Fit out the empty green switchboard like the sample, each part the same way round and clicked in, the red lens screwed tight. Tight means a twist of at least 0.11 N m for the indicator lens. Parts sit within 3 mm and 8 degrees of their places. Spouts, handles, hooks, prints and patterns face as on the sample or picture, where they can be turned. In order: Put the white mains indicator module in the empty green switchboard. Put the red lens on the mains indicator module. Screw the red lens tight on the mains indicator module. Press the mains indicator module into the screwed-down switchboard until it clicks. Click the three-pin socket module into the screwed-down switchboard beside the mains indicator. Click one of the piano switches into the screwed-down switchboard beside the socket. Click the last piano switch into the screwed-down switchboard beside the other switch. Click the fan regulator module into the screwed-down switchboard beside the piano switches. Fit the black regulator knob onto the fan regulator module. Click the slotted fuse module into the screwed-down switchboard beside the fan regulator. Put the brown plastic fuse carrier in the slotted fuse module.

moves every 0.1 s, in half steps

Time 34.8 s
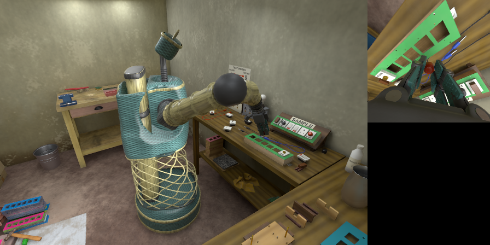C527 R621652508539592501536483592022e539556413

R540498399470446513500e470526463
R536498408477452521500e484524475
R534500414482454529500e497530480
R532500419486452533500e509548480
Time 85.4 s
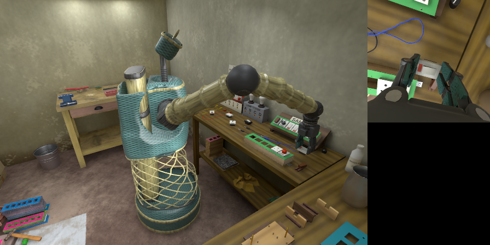C527 R660656473513599504551497414051e551550427

R442446534500428459500
R434472541494424465500
R430492543486422476500e439520445
R428498542479422488500e461520462
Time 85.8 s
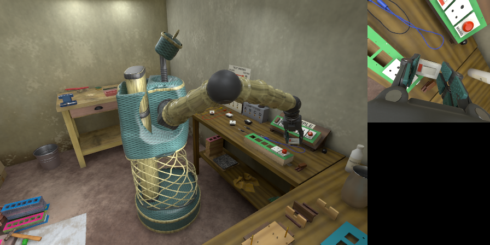C527 R646648481533593513586475456051e533552412

R427500540474424501500e483512481
R426500539471424511500e500502500
R429502536470424525500e522492519
R439504532470428534500e541484534
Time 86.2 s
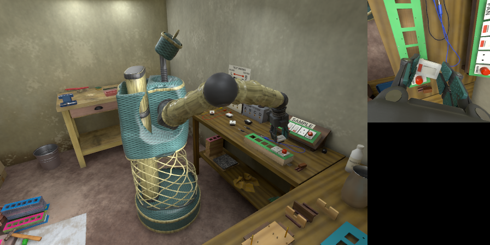C527 R630648489521597509596478516051e532553411

R455508523477442533500
R471510516485460526500
R484514507493480517500
R495516504498492508500
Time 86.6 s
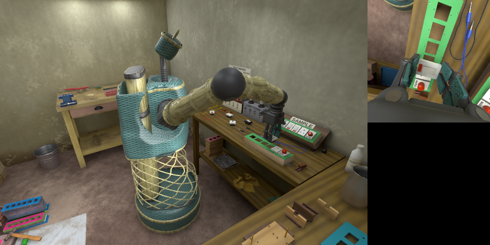C527 R623650493501600500588499547051e539551417

R499514502
R500512500
R500508500
hold
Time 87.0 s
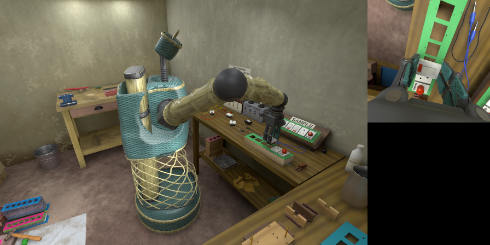C527 R623653493500600500587500549051e541552417

hold
R499500502
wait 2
R500504500
R501510503
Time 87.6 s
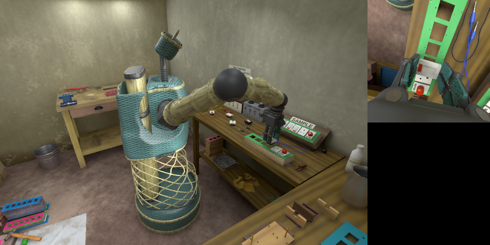C527 R623654493500600500587500548051e541552417

R501518503
R499522502
R500522500
R500520500
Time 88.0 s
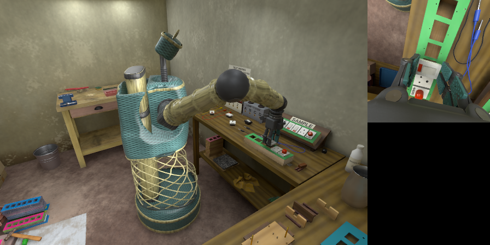C527 R623658493499600500588500548051e543553418

R500520500
R500520500e508510498
R499522502e510512499
R499524502e509508500
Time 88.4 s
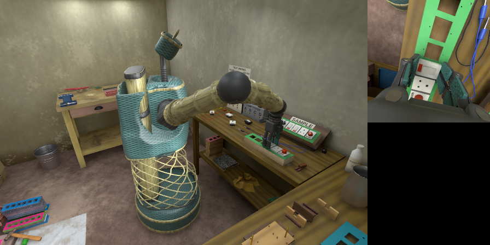C527 R623663493499600500588500548051e544554418

R499528502e511510501
R500536500e512514500
R500538500e512514500
R500536500e510514499
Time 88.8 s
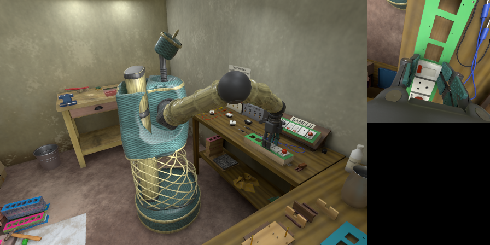C527 R623664493500600500587500548052e545555418

hold
hold
R500514500
R500502500500500500512
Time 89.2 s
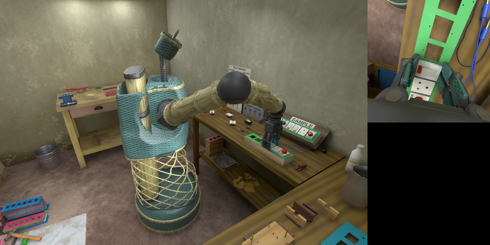C527 R623664493500600500587500548051e545555418

R500500500
hold
hold
R500496500
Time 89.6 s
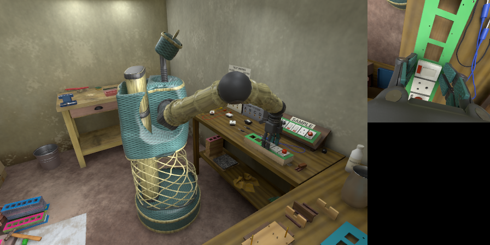C527 R623664493500600500587500549063e545554418

R499494502
R499488502
R499478502
R498472503
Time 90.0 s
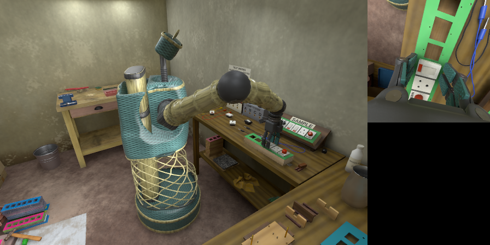C527 R623661493500600500587500548063e544553418

R498478503
R499486502
hold
hold
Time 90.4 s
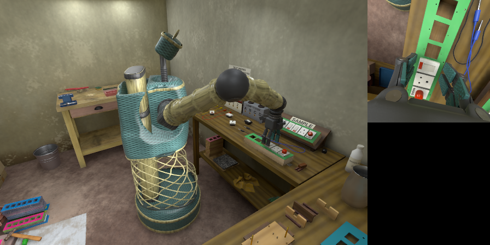C527 R623658493500600500587500548063e542552418

R499500502499500502473
hold
R500500500500500500500
hold
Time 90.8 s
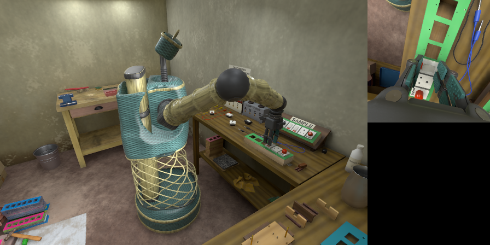C527 R623658493500600500588500548036e543552418

hold
R499504502
R499508502e505508496
R500510500
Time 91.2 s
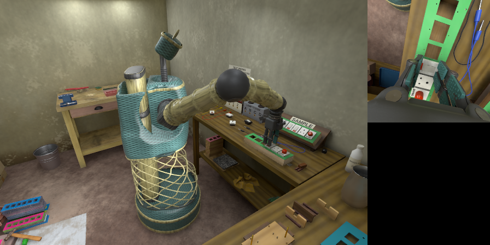C527 R623659493500600500587500548036e543553418

R500512500
R499516502
R499520502
R499524502
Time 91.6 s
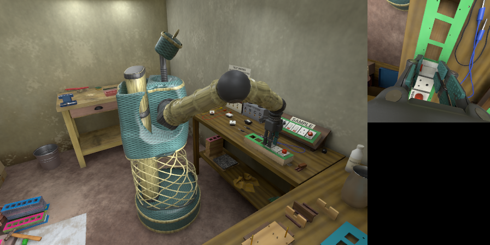C527 R623661493500600500587500548036e544553418

R500532500
R500534500
hold
hold
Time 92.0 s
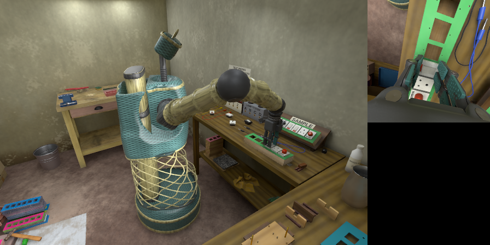C527 R623661493501600499588500548037e544553418

R498542499
R498548499
R500548500
hold
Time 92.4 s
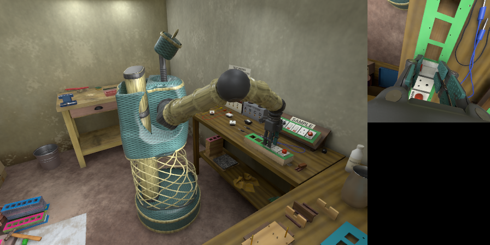C527 R623661493500600499587500548038e545553419

hold
R498522499
R498498499e493506492
R499488502
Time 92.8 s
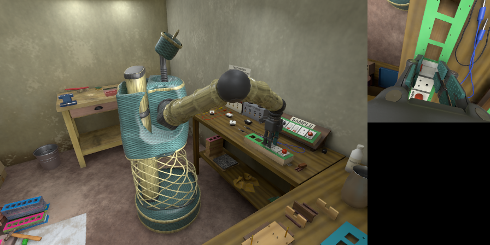C527 R623661493500600500587500549036e544554418

R499480502
R499484502
hold
hold
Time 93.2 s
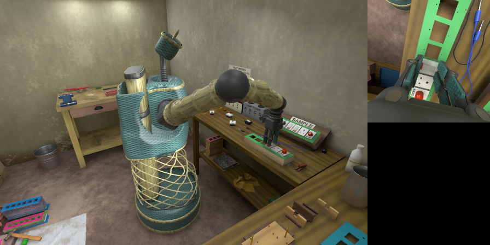C527 R623659493500600500587500548036e543553418

hold
hold
R499490502
R499482502
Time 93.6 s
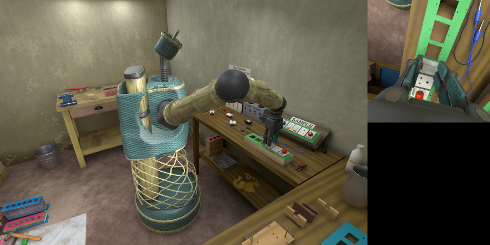C527 R623658493500600500588500548036e542553418

R497484510498498495500
R492490523498494487536
R482496545499490474500
R469500568497486464500e484472512
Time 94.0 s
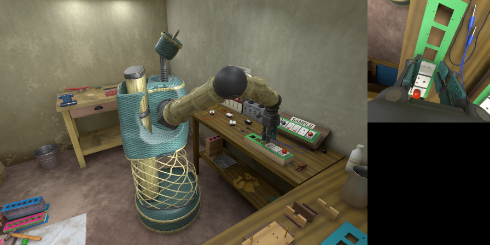C527 R621656498510599499585492552048e540549419

R458498591500482459500e493464526
R455500605503480463500e504456541
R451500612504478472500e518458554
R448500613504478484500e530468560
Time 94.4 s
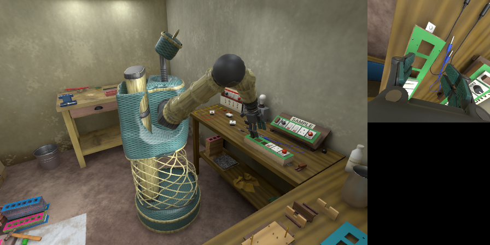C527 R611655520536593503571470563072e541540428

R448500613504478493500e538470567
R448500613503480499500e542474572
R448500613503480502500e543478575
R449502611503478502500e541478578
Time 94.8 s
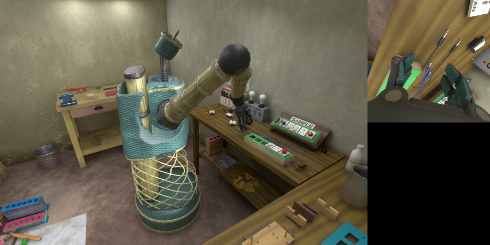C527 R600655545538592510560467573072e550533444

R449500611503478502500e542480581
R450500614505478503500e542484585
R451500612505478503500e538486588
R449502611503478502500e534490590
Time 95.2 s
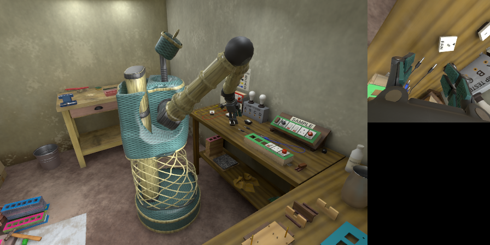C527 R589655569534592518548466581072e558529464

R448500613503480502500e532492594
R450500614503480502500e531496595
R451500612503478502500e527498595
R448500613503478502500e524500596
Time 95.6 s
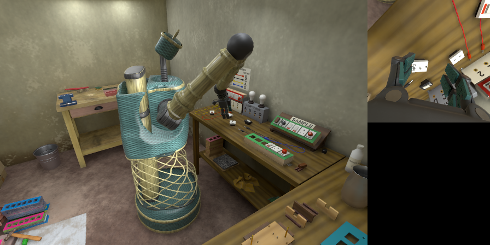C527 R579655590531592524537465586072e564527486

R450500614503480504500e521504597
R450500614499480506500e523510598
R449500611489478512500e531526600
R450500610478478520500e541544603
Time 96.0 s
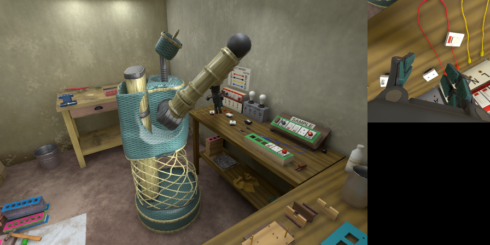C527 R566655617522594525522470593072e569529508

R453502604470480525500e548560607
R456504590467482525500e544566605
R466506566473486519500e532556587
R478510540481490514500e519542561
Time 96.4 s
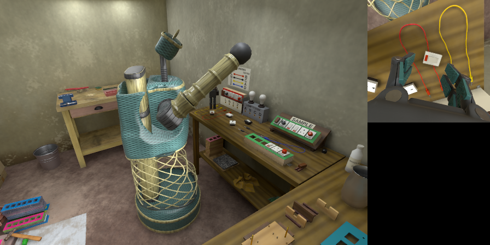C527 R558656635505600506514493599072e577542531

R490512517491494509500e511524534
R496516507e505512516
R500514500500500500500e503506506
R500512500e503506504
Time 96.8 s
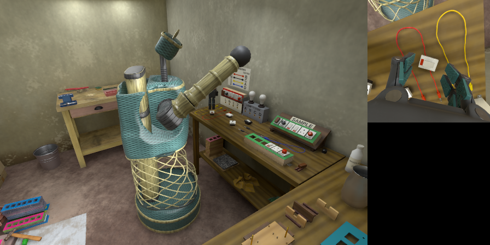C527 R555659639499600500510500599072e579545536

R502508501e501502503
R500504500
hold
hold
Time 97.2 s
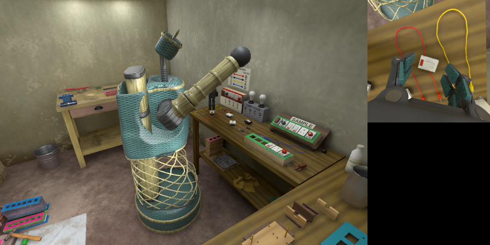C527 R556660639500600500510500599072e579545536

hold
R500504500
R500508500
R500520500
R497530501
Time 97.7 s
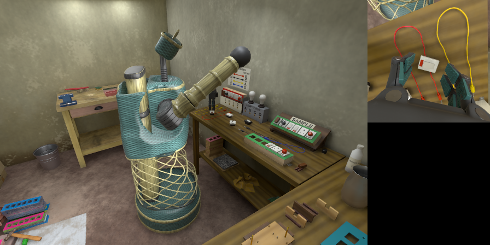C527 R556663639500600500510500599072e579546537

R497534501
R500530500e508516511
R501522498e508514507
R500512500
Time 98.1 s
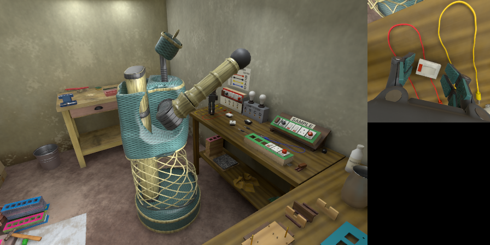C527 R556669639500600500510500599072e581549540

hold
hold
R500500500500500500465
hold
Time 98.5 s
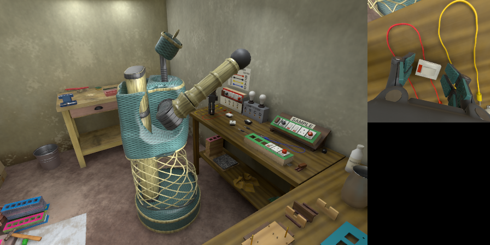C527 R555670639500600500510500599071e581549540

hold
hold
hold
hold
R500492500
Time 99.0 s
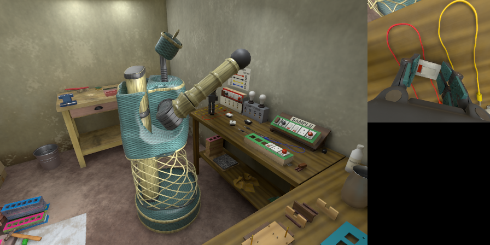C527 R555670639500600500510500599051e581549540

R501478498501500498500
R505452491505502496500
R509430480511506492500e483456440
R521428454521512487500
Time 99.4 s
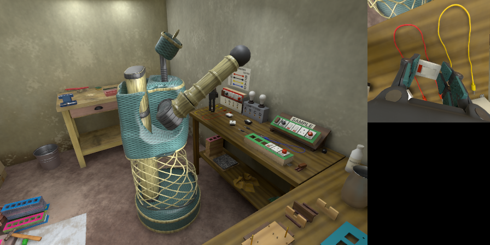C527 R557660637503600504512496599051e578543533

R535438430530516483500
R544460410533520477500e449426373
R549484397529522477500e445436382
R551496389521522482500e451454390
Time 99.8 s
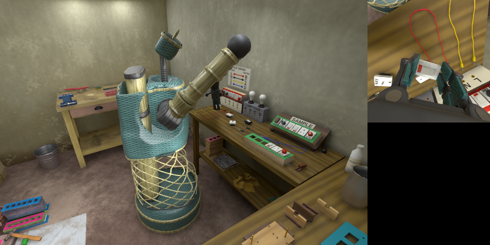C527 R566651618521594526523470592051e568528506

R551498389510522490500e464474397
R554498388503522495500e472488402
R554500388497522496500e477498402
R552500387496522500500e478504405
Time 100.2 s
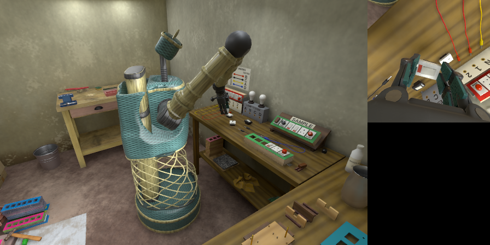C527 R577651594530592527536463586051e561525483

R553500385496524500500e473506405
R555500386496524500500e469510407
R552500387494524499500e466514410
R554500388495524497500e465516412
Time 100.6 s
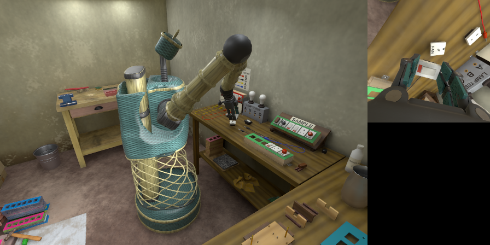C527 R588651569534592520550465579051e555528461

R555500386495524497500e464518413
R555498384494524499500e461518414
R553498385496522500500e460522420
R555500386495522502500e460524425
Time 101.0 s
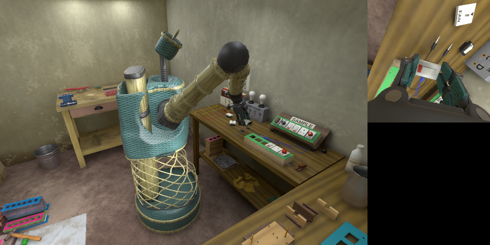C527 R600651544537592512563465570051e546533441

R555500386493524505500e463528431
R553500385493524517500e469534437
R552498387492524530500e483538445
R547500396493522537500e498540458
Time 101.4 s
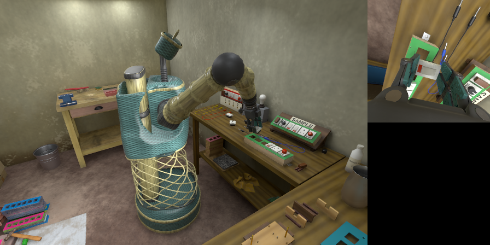C527 R609651522530595505575473560051e539541425

R542502409495520541500
R529502432497516535500
R520502456497510526500
R511502481498506515500
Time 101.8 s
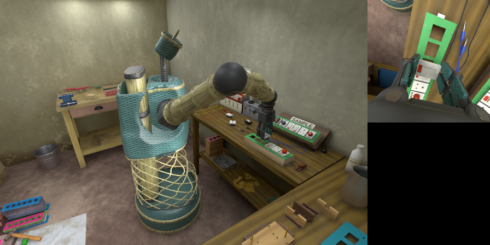C527 R617652503502600500587498549051e541547421

R505504496
R500504500
R500504500
hold
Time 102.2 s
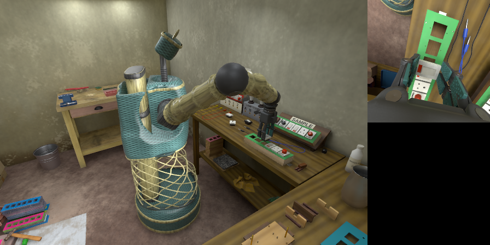C527 R618653502500600500588500548051e542548422

hold
R499500502
hold
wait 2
R500504500
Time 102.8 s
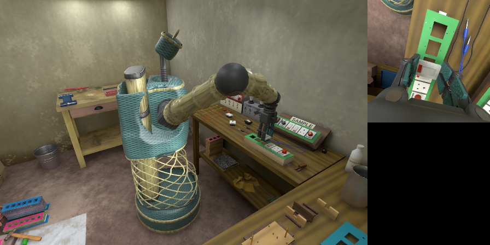C527 R618653502500600500588500548051e543548422

R501512503
R501518503
R500522500
R498522499
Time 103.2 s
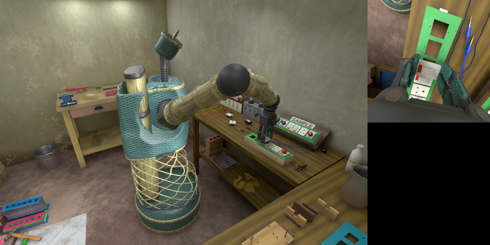C527 R618658502500600500588500548051e544549422

R499520502e508512498
R499518502
R500518500
R500514500
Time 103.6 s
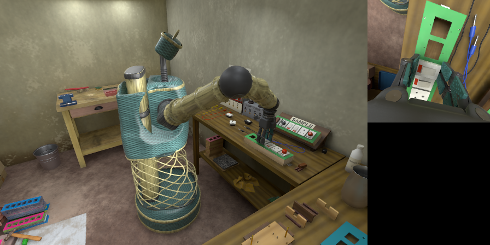C527 R618662502500600500588500548051e546551422

R499512502
hold
hold
R500502500500500500512
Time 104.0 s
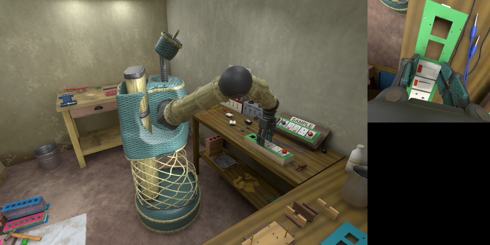C527 R618663502500600500588500548052e547551422

hold
R499498502
hold
R500492500
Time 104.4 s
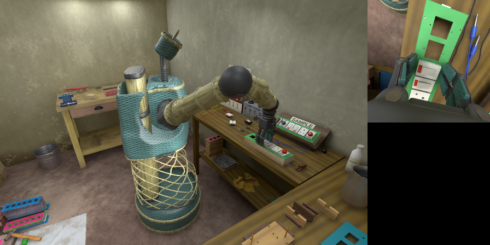C527 R618662502500600500588500548063e546551423

R503490499
R502484497
R502480497
R502482497
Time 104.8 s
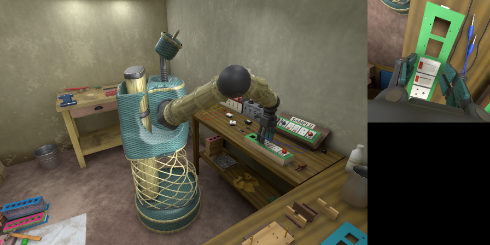C527 R618659502500600500588500548063e545550422

R501490498
R501496498
R500498500
hold
